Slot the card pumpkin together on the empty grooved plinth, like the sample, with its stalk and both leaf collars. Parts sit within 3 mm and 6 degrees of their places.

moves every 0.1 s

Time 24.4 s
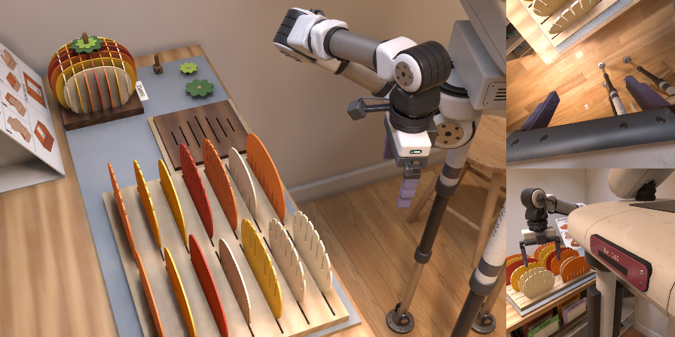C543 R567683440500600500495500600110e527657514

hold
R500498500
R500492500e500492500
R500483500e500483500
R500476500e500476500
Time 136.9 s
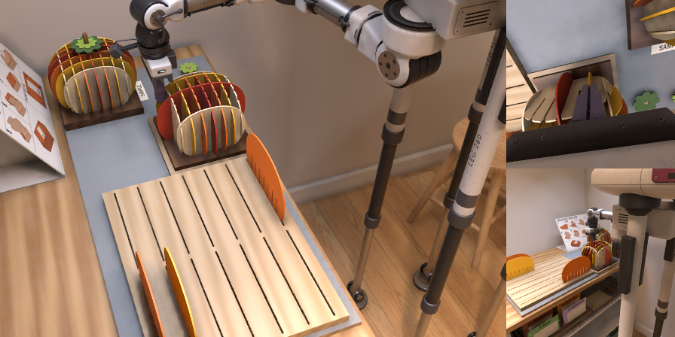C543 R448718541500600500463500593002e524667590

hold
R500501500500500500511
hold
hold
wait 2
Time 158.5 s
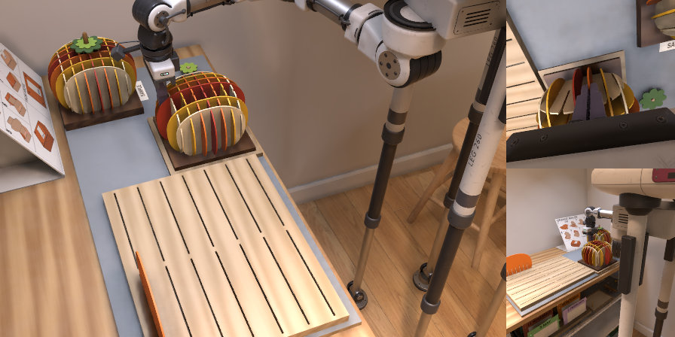C543 R451716535500600500463500593002e524664589

hold
R500501500500500500511
hold
hold
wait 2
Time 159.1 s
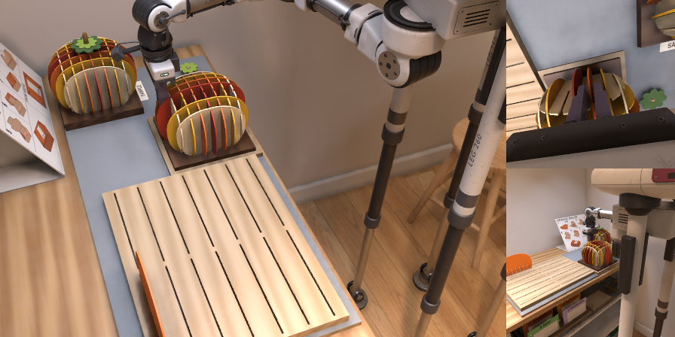C543 R450716535500600500463500593013e524664589

hold
hold
hold
R500488500
R500474499
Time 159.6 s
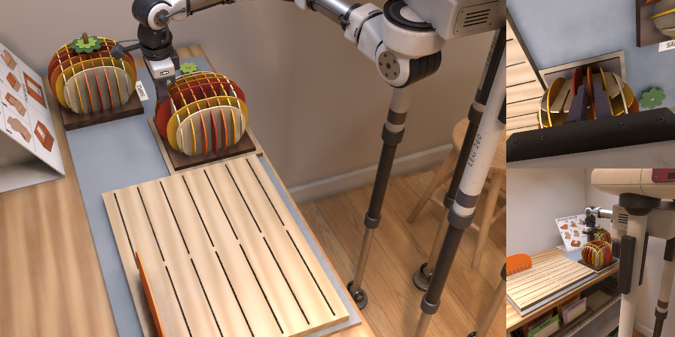C543 R451715535500600500463500593013e524664589

R500458496500501500500
R500451491500504500500
R499451481500508500500
R500458469500513500500
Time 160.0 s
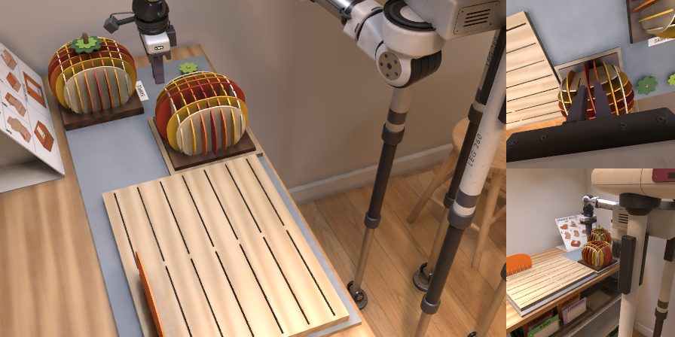C543 R451695530500600500470500595013e522654586

R500474459500516500500
R500488453500519500503
R499501452500520500500
R499506451500520500504
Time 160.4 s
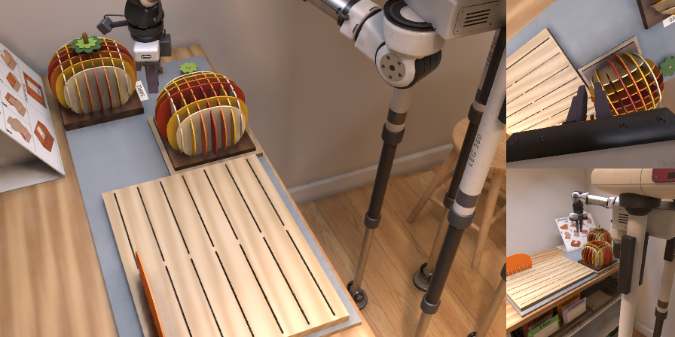C543 R451691511500600500495500600013e515649576

R500509451500520500500
R500509451500520500505
R500510451499520500500
R500510451499519500500
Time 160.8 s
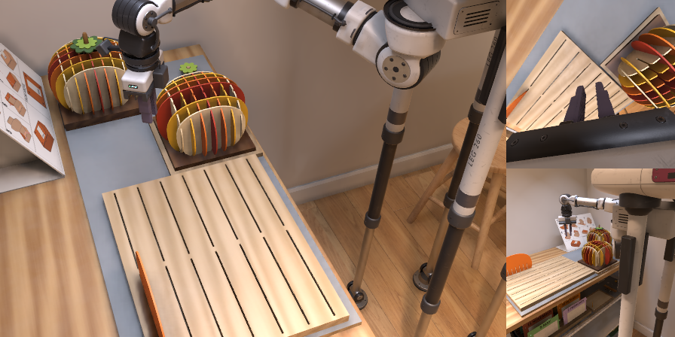C543 R451694492500600500523500597018e508648564

R500510452500520500500
R500510451500520500500
R500510451500520500500
R500510451499520501503
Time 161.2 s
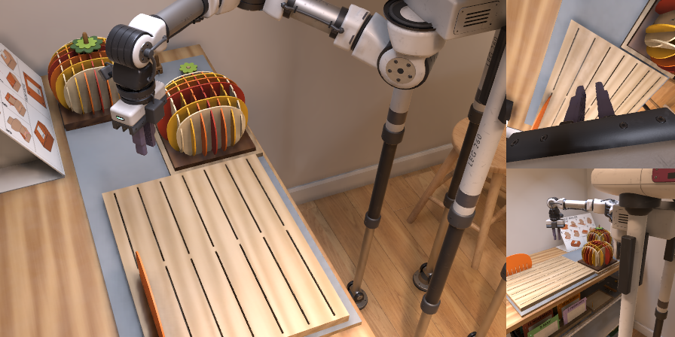C543 R452698472501600500548499587018e501648550

R499510452499520501500
R500510452500519500500
R500510452500519500500
R500509451500520501500
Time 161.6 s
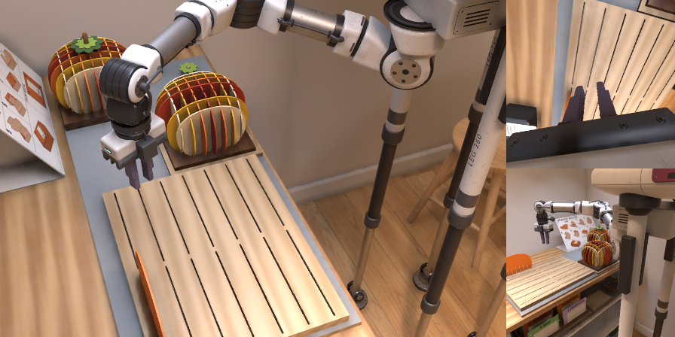C543 R452702453500600500570500571021e497649534

R500509451499520501500
R500509451499520500500
R500510452500519500500
R500510455500518501503
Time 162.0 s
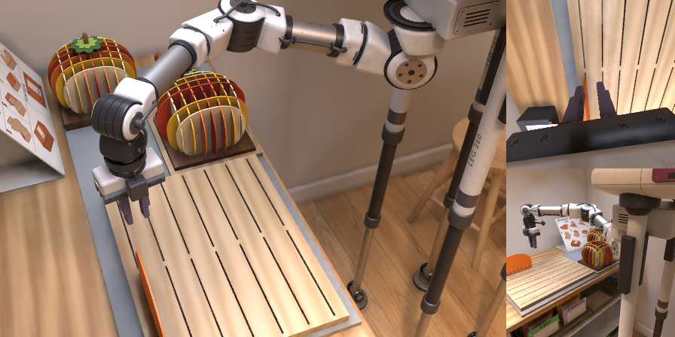C543 R452706434500600500587500550021e496652516

R500508463500515501500
R500505473500512500500
R500502486
R500501495
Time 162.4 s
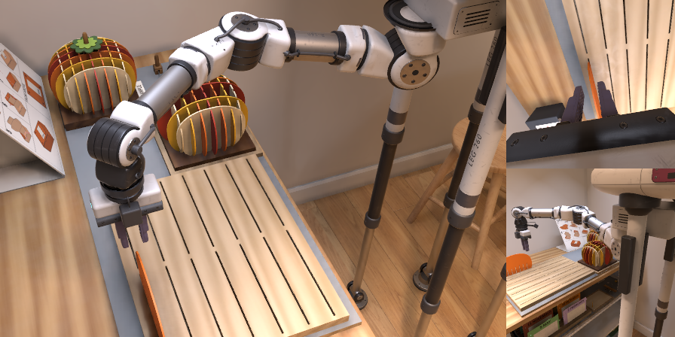C543 R453708424500600500593500537024e497654503

R500500500499500501500
hold
hold
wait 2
R500507500
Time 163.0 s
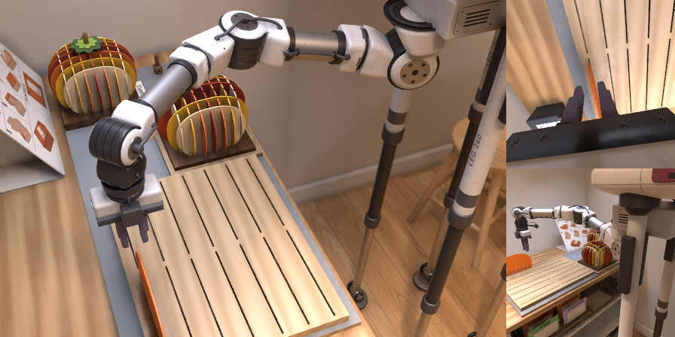C543 R453708424500600499593501537024e497654504

R500515500
R499523500
R499524500
R500522501
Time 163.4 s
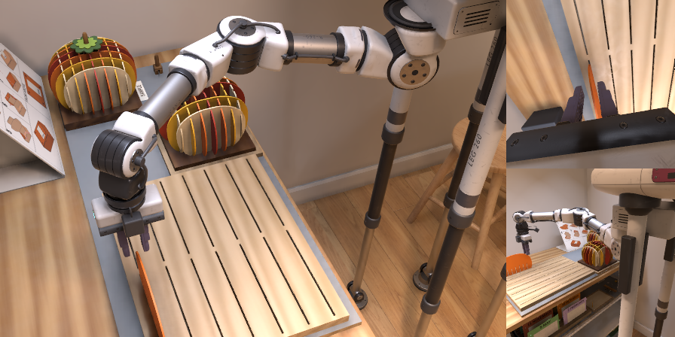C543 R452715424500600499593501537024e496657505

R500517501
R500510500
R500504499
hold
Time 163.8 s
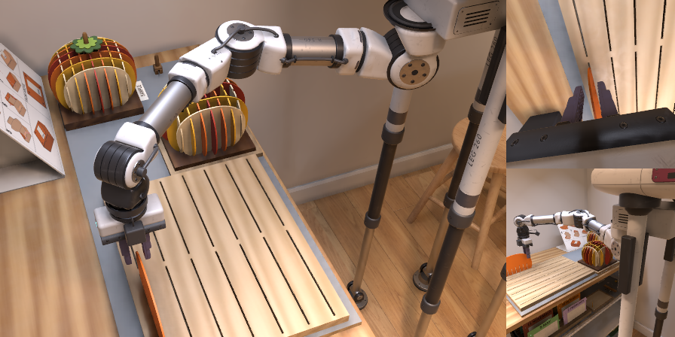C543 R452720424500600499593501537024e495659505

R500500500500500500476
hold
hold
hold
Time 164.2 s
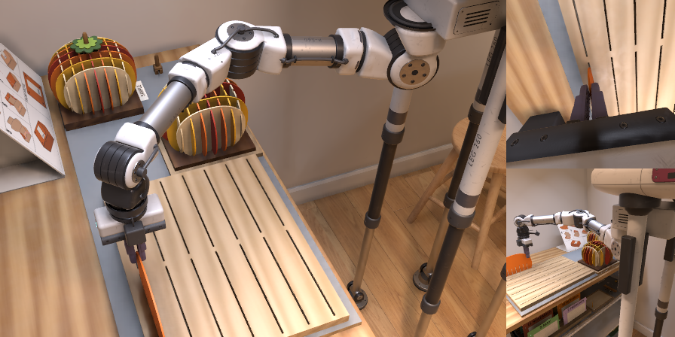C543 R452720424500600499593501537003e495659505

hold
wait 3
R500486500
R500472501
R500456506500497500500
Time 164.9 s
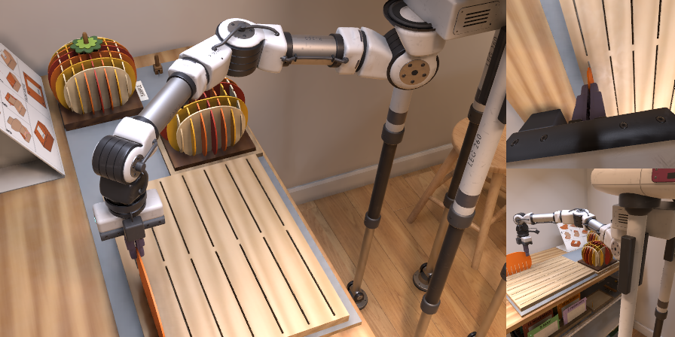C543 R452715424500600499593500537002e496657505

R500452513500494500500
R501459526500488500500
R502474538500483499500e501481536
R502484546500480499500e501486545
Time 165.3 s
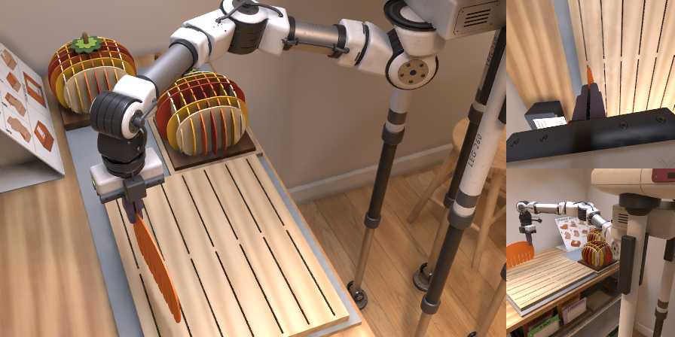C543 R453700434499600499586501551002e497649513

R502486547500479499500
R502487547500479500500
R502487546501479500500
R502487547501479500500
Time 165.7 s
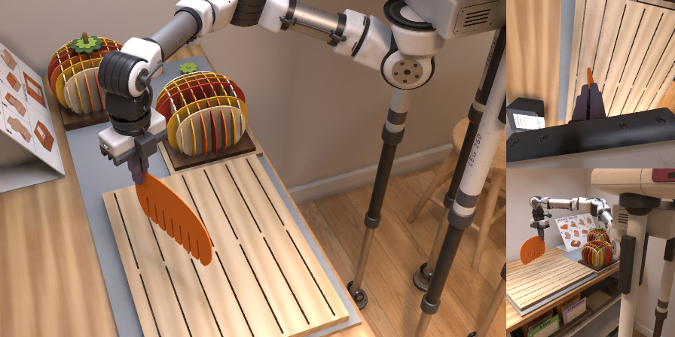C543 R453694452499600499568501573002e498645531

R502486546500479499500
R502486546500479499500
R502486546500479499500
R502487547500479500500
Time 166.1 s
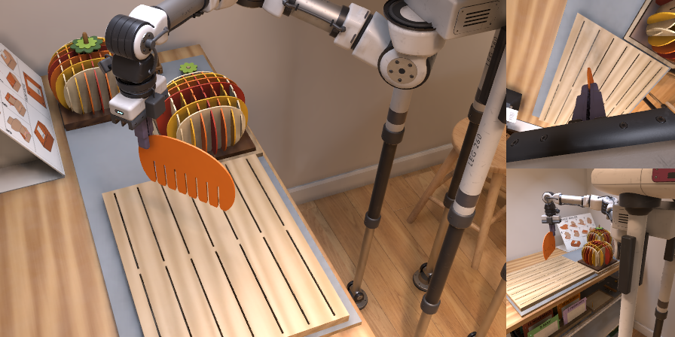C543 R454689471500600500544500590002e502643547

R502487547500479500500
R502487547501479500500
R502486546501479499500
R502486546500479499500
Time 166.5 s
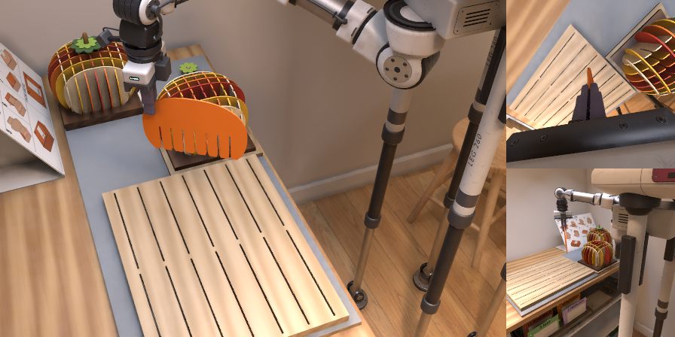C543 R454684487499600500519500598002e508643561

R502487546500479500500
R503488546500479500500
R502487546500480500500
R502489546500480499500
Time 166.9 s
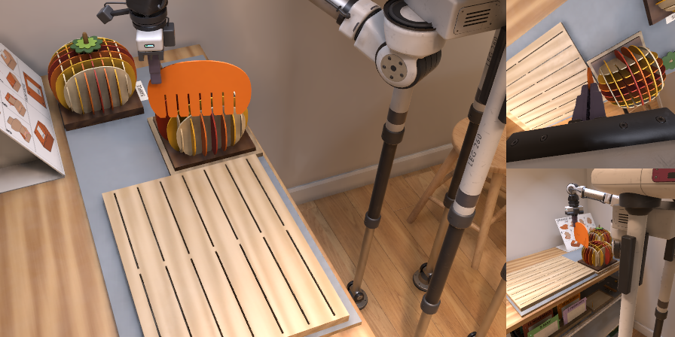C543 R455678508500600499487501599002e514644573

R502492544501480500500
R502498536501483500500
R502503525500488500500
R501504513500494499500
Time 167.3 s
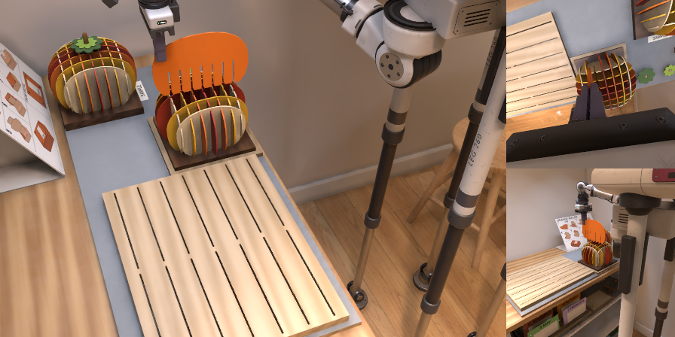C543 R455677522500600500464500593002e520646580

hold
hold
hold
hold
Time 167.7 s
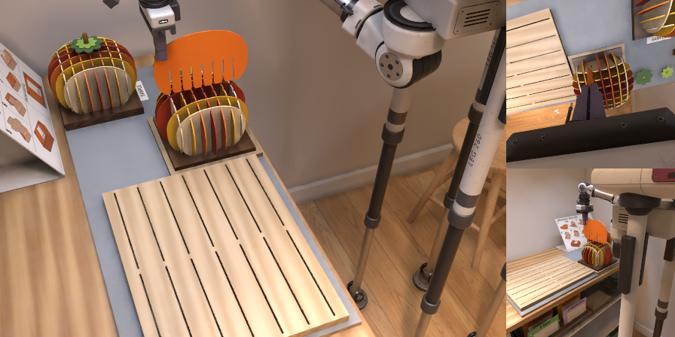C543 R455678524500600500463500593002e520647581

R500505500
R500511500
R500517501
R500520501
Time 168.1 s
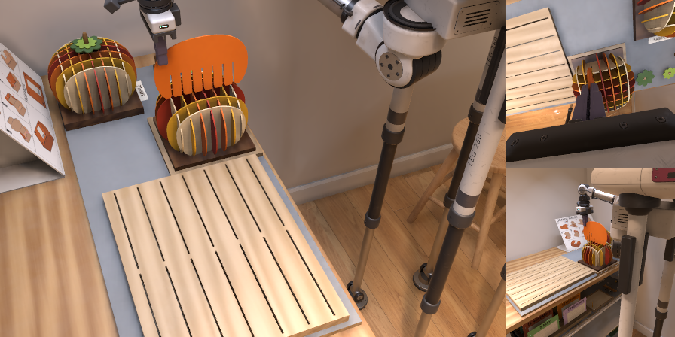C543 R455681524500600500463500593002e520648582

R500527500
R500533500
R500537500
R500538500
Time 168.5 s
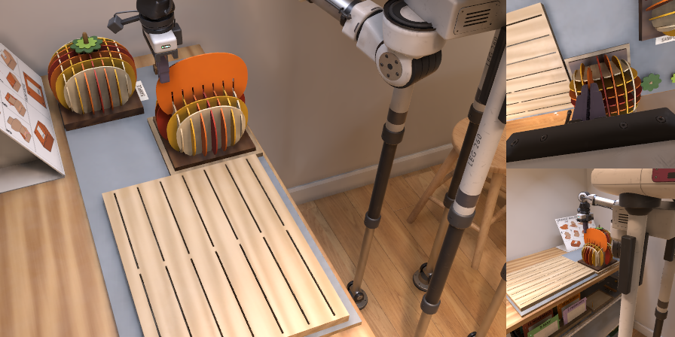C543 R455692524500600500463500593002e520655584

R500537500
R500537500
R500535500
R500532500
